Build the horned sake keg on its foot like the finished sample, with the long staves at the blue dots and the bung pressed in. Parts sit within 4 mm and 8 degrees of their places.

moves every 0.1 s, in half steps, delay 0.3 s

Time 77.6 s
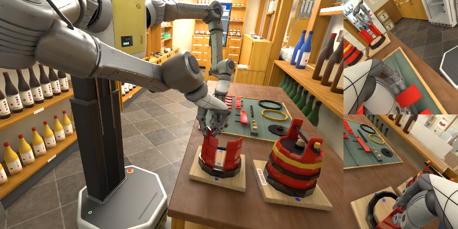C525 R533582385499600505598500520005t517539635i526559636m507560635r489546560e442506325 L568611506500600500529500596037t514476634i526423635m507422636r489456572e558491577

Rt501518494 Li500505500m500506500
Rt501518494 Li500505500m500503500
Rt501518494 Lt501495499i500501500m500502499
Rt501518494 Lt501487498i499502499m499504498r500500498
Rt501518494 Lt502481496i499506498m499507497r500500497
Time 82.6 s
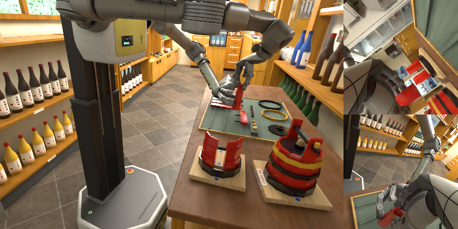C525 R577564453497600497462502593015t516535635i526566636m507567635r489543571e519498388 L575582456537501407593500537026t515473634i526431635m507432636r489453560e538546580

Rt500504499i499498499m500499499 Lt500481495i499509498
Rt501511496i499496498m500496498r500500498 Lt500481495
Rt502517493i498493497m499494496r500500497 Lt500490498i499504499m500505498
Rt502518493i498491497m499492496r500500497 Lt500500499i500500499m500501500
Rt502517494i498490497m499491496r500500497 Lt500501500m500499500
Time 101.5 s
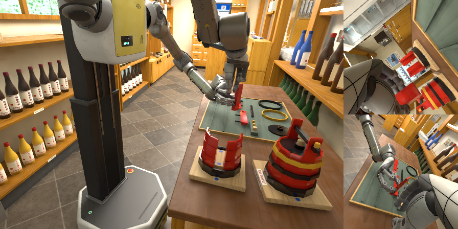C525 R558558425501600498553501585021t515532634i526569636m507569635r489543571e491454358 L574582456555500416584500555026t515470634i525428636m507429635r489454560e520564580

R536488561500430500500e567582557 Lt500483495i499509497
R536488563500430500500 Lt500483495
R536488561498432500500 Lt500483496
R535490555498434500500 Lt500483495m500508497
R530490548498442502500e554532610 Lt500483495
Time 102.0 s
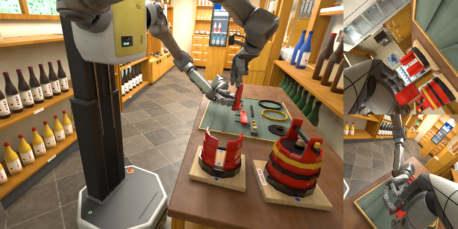C525 R567556439501600498497502600021t515532634i526569636m507569635r489543571e504478362 L574582455555501416584500555026t515470634i525428635m507429635r489454560e520564580

R523492537498456500500e541514596 Lt500483495
R515494524498470500500 Lt500483495
R505496509498484500500 Lt500483495
R498498500 Lt500483495
Lt500483495
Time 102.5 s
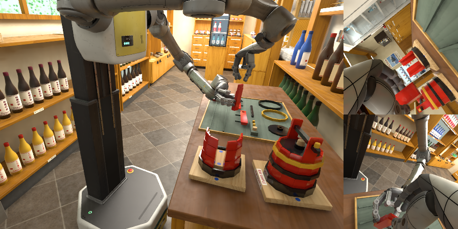C525 R576554453501600498449502586021t515532634i526569636m507569635r489543571e518488387 L574582456555501416584500555026t515471634i525428635m507429635r489454560e520563580

Lt500483495
Lt500483495
Lt500483495
L498498502t500483495
Lt500483495
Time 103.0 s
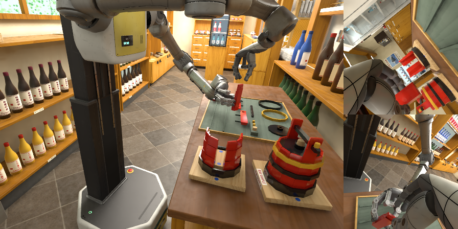C525 R576554453501600497445503583021t515532634i526569636m507569635r489543571e520488391 L574582456555501416584500555026t515471634i525428635m507429635r489454560e520563580

Lt500483495
Lt500483495
L498498500t500483495i499508498
Lt500483495
R498510500500500502500 Lt500483495
R498524500499500504500 Lt500483496
R498536500499500506500 Lt500483496
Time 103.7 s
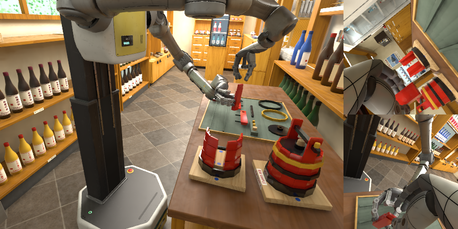C525 R576554453501600497445503583021t515532634i526569636m507569635r489543571e520488391 L574582456555501416584500555026t515470634i525428635m507429635r489454560e519563580

R498540500t500501500i500498500m500499500 Lt500483495
R496538499500500502500t501505500i500494500m500495500 Lt500483495
R494532499t501505500m500495500 Lt500483495
R494520499t501505500i499494500m500495500 Lt500483495
R496506497t501505500i500494500m500495500 Lt500483495
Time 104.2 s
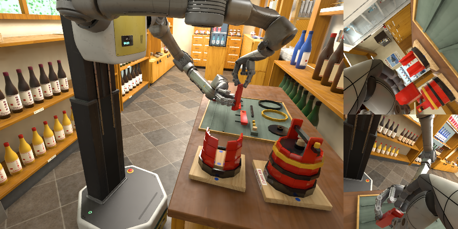C525 R577562453498600497445501583020t516532634i526568636m507569635r489543571e521493394 L575582456555501416584500555026t515470634i525428635m507429635r489454560e520563580

Rt501504500i500494500m500495500 Lt500483495
Rt500499500i500499499m500494500 Lt500483495
Rt501506498i499496498m500498498 Lt500483496
Rt502514495i498493497m499496497r500501498 Lt500486496i499507498m499507497
Rt502520493i498491497m499494496r500500497 Lt500494499i500503500m500503499
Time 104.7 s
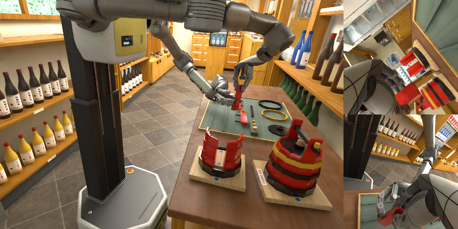C525 R577565453497600497445501583007t516537635i526561637m507561636r489543571e521497395 L574582456555501416584500555026t515470634i526428635m507429635r489454560e520563580

Rt502518494r500500497 Lt500500499i500499500m500499500
Rt502517494m499492496r500500497 Lt500501500
Rt502517494i498490496r500500497 Li500499500m500499500
Rt502517494r500500497 Li500499500m500499500
R496498499t501517494r500501497 Lt500501500i500498500m500498500
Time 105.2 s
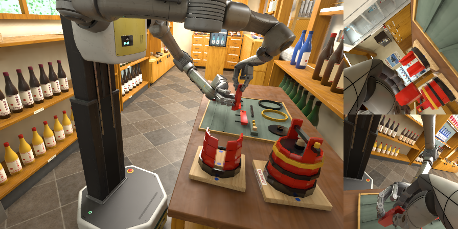C525 R577566453497600497445501583005t517539634i526560636m507561635r489543568e521497395 L574582456555501416584500555029t515472634i526427635m507427636r489454560e520563580

Rt501517494i498491497m500493497r500501497 Lt499505500i500494500m500494500r500501502
Rt501517494r500501497 Lt499506500m500494500r500501506
Rt501517494 Lt499504500r500503507
Rt501517494r500501498 Lr500502507
Rt501517494 Lr500501505
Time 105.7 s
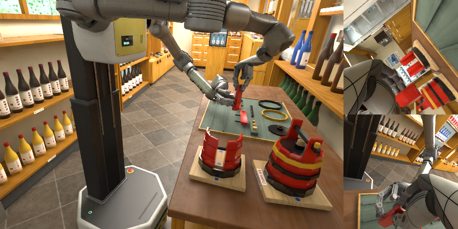C525 R577566453497600497445501583005t517539634i526560636m506561635r489545563e521497395 L574582456555501416584500555037t514476634i526422635m507423636r489454561e520563580

Rt501517494r500502499
Rt501517494 Lr500500502
R496498497t501517494 Lm499500500
R504498486t501517494e506496515 L488498513
R514498470500502500500t501517494e506502515 L478498531
R513498451500518500500t501517494e493500477 L474500561507496509500
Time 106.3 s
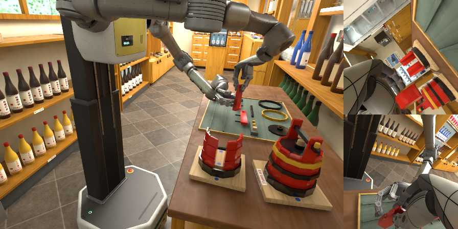C525 R577566453497600497445501583005t517539634i526560636m507561635r489547560e521497395 L574582456555501416584500555042t514479634i526420635m507420636r489457571e519563580

R500502437498538500500t501517494 L477500584517490522500
R487504432498554498500t501517494 L489502599527484536500
R479506435500564498500t501517494i497490496 L500506605534480547500t500499500i500501500m500501500
R474506436500568498500t501517494e448474394 L510508608539478554500t500496500m500502499
R474506438500568498500t501517494e446458410 L512508609539478554500t500499500m500501500
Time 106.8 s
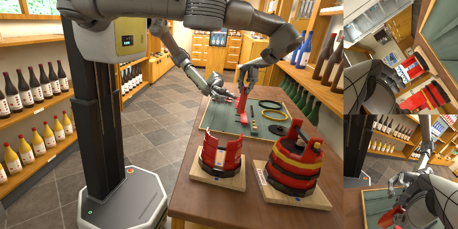C525 R579566444497600496457502590005t517539634i526560636m507561635r489547560e519495388 L571583468557510419581503558042t514479634i526420635m506420636r489457571e514557592

R474504438498568498500t501517494 L514508609539478554500
R474504440498568498500t501517494 L514510607539478554500t500501500
R476504440498568498500t501517494 L518508607541478552500
R476508440500568498500t501517494e466414481 L518510607541478552500
R478504451500554498500t500517494e483412506 L515508587533482543500
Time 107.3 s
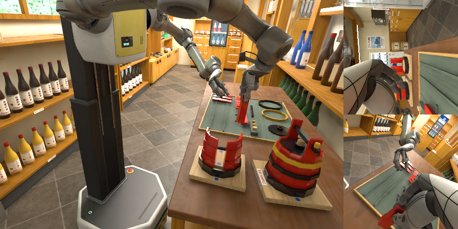C525 R574568427496600497516504599005t517539634i525560636m507561635r489547560e505486361 L573588498554562443564515576039t514477634i526421635m506421636r489457571e520522609

R484502468500538498500t500517494e500420528 L510506562524486531500
R482506485502526502500t500517494e497472508 L506506547519490525500
R484502482500524500500t500517494e458570434 L506506543517492522500
R488502468498530498500t500517494e440608407 L507506539517492522500
R487502446499546496500t500517494e436592423 L508516547523490527500
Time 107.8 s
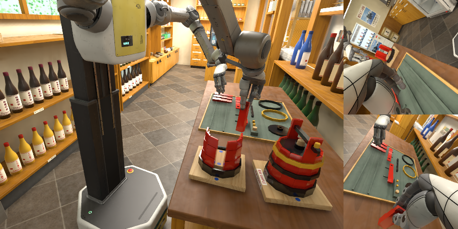C525 R569570414496600498564504577005t517539634i525560636m507561635r489547560e497464358 L576592524529592475543511590040t514477634i526421635m506421636r489457571e528496608

R479506443500558498500t500517494 L509534566528486534500
R476512440498562498500t500517494 L508546558521488527500
R474520438499558496500t500517494 L504548531512494516500
R477526446500540498500t500517494 L499534510
R480530457500520500500t500517494
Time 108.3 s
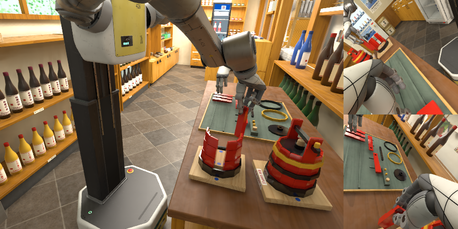C525 R565571405496600499586504550005t517539634i525560636m507561635r489547560e483482341 L578597538507600495532503595040t514477634i526421635m506421636r489457571e533494605

R487520474500508500500t500517494
Rt499517494
R498500500t499517494
Rt499517494
Rt499517494 L498500500
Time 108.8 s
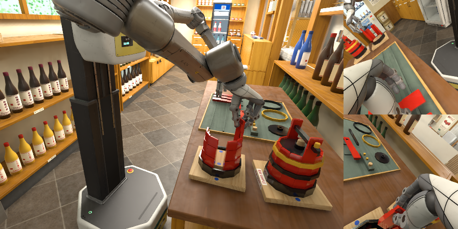C525 R560577393497600500598503521005t517539634i525560636m507561635r489547560e472494334 L578604543499600500529500596040t514477634i526421635m506421636r489457571e535499603

R495504493500500498500t499517494i498491497 L498508498
R492512487504500497500t499517494 L498520498
R493516489t499517494 L498526498
R495518493t499517494 L498524498
R498518498t499517494 L498520498
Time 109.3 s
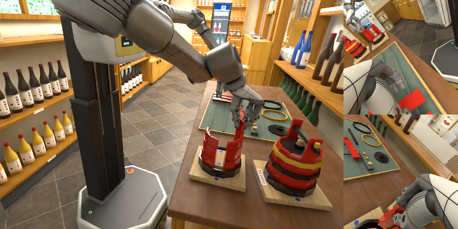C525 R560578392497600500598503521005t517539634i525560636m507561635r489547560e472495334 L578605543500600500529500596040t514477634i526421635m506421636r489457571e535499602

R498518498t499517494 L497516496t500499500i500501500m500502500
R496520499t499517494 L496508497t501496500i500504500m500505500
R496524499502500498500t499517494 L496502497t501495500i500505500m500506500
R496518499t498517494 Li500505500m500506500
Rt498517494 Lt501496500i500505500m500506499
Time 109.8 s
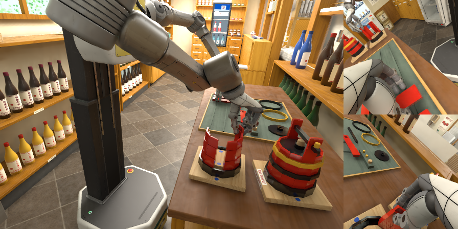C525 R560583391498600502598502521005t517539634i525560636m507561635r489547560e470499333 L578611542499600500529500596039t514477634i526421635m506422636r489457571e537504601

Rt498517494 Lt500501500i500505500m500503499
Rt498517494 Lt500499500i500501500
Rt498517494 Lt501491498i499502499m500504499r500500499
Rt498517494 Lt502483496i499504498m500506498r500500497
Rt498517494 Lt502481495i499507498m500508497
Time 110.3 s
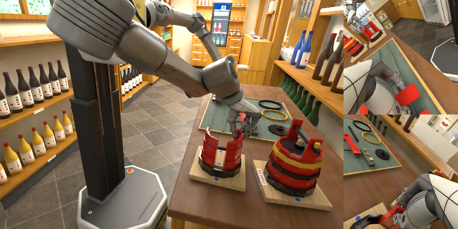C525 R559586391499600502598501521005t517539634i525560636m507561635r489547560e470503333 L578612542500600500529500596029t515474634i526428636m506429636r489457571e537505601

Rt498517494 Lt501483496r500500497
Rt498514495i499492497m500494497 L498496500t501484496i499508498m500509497r500500497
Rt499506498i500496499m500498499 L498482500t501484496r500500497
Rt500499500i500501500m499500500 L498464500t501484496r500500497
Rm500501500 L497442494498502498500t501484496r500499497
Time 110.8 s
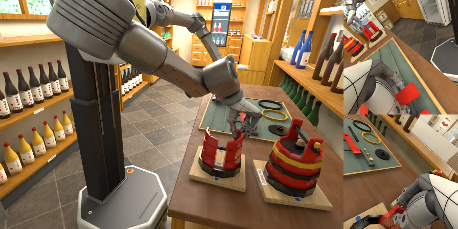C525 R559586391499600502598501521005t517539634i525560636m507561635r489547560e470503333 L578612542500600500529500596026t515471634i525428635m507429635r489457568e537505601

Ri499501500m500501500 L494424481495502493500t501484496r500499497
Rt500500499i500501500m500501500 L490426456488506484500t501484496
Rt500498500i500503500m500503500 L484440427481512475500t501484496r500499498
R498490500t499494500i500507500m500506500r500499502 L481460405474516466500t501484496
R498476500t499494500i500507499m500506500r500497506e506476501 L478478392469516461500t501484496r500499499
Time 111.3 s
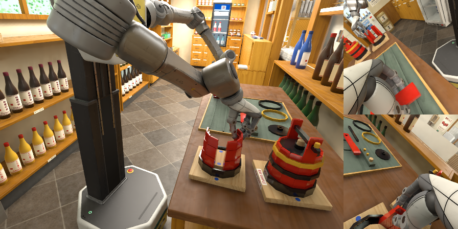C525 R560587391498600502598501521009t516537634i525562636m507562635r489547560e470503333 L578601540502600499530501595026t515471634i525429635m507429635r489456563e534497603

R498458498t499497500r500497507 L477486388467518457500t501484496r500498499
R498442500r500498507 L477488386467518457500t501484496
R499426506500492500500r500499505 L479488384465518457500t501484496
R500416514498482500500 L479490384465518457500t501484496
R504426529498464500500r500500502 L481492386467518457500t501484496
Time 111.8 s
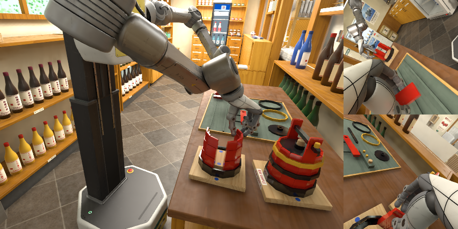C525 R559582391499600502598501521021t515531634i525569635m506568635r489544566e470498333 L575591515530592474545510589026t515471634i525429635m507429635r489454561e531499606

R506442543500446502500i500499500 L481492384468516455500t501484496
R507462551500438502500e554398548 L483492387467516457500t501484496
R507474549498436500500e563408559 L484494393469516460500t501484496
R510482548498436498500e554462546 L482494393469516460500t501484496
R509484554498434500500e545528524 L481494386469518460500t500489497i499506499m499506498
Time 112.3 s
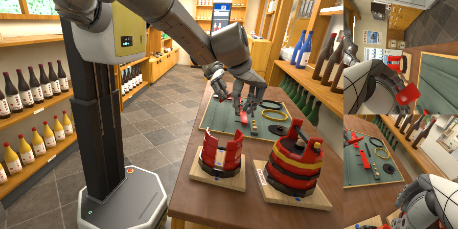C525 R560564397498600501589501545022t515532634i525569635m506569635r489543571e473479336 L571587483554563444563514576026t515471634i525429635m507429635r489453560e528527602

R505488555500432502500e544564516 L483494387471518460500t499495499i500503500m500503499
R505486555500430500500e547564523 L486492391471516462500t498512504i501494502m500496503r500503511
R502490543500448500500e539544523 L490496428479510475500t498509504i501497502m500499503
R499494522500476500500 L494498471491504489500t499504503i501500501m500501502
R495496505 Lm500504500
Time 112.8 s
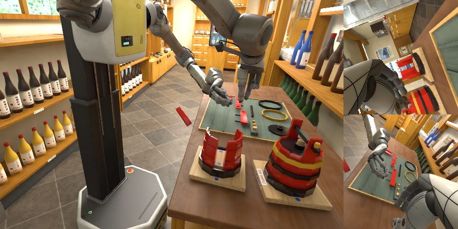C525 R564559410499600498548502588021t515532634i525569635m506569635r489543571e486474345 L568584453559523423578507562000t518455630i524438633m506439632r489453560e522560583

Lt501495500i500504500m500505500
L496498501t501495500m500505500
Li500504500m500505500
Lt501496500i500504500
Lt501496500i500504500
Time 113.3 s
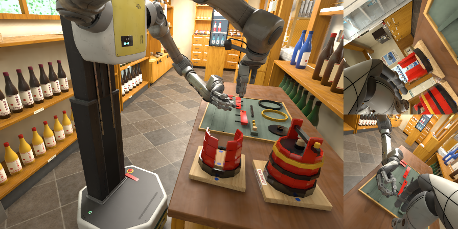C525 R564558416500600498526502596021t515532634i525569635m506569635r489543571e490479348 L567583444557508418582503558006t517461634i526436635m507440635r489456571e519569574

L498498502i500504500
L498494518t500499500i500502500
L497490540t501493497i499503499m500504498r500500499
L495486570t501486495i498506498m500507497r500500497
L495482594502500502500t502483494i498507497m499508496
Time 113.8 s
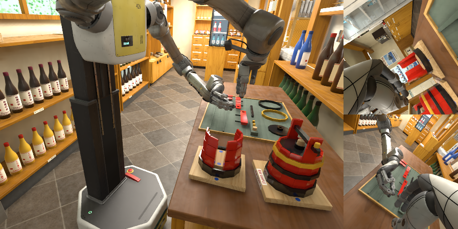C525 R564558416499600498527502596021t515532634i525569635m506569635r489543571e490479348 L567583444557509418582503558000t518455634i526442635m507445635r489456571e519569574

L489478610513498512500t500493496i499501498m500500498r500500499
L484478615525496522500t498511500i501488501m500486501r500500501
L482480606536496529500t496524501i502481501m500481501r500501503
L480484590542494536500t496525501i500481500m500478501
L478488574545494538500t497516500m500486500
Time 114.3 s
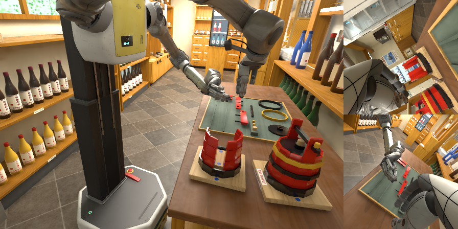C525 R564558416499600498527502596021t515532634i525569635m506569635r489543571e490479347 L566579463557514419581504558000t518452633i525442635m506446634r489456568e514559590

L480490562545494538500t499506500i499495500
L480494560547494541500
L478496560547496541500
L476498561547496541500
L471504563547496541500
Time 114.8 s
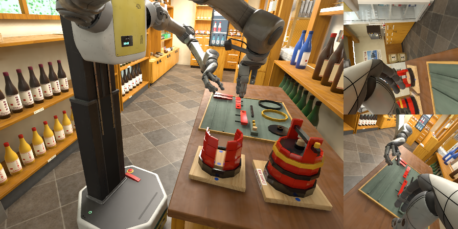C525 R564558416499600498527502596021t515532634i525569635m506569635r489543571e490479347 L560578487549559436577506564041t514478634i525421635m507421635r489457571e524518607

L467512564547496543500
L461520563546496545500
L451532566544498544500
L443546567542500544500
L431558563537502541500
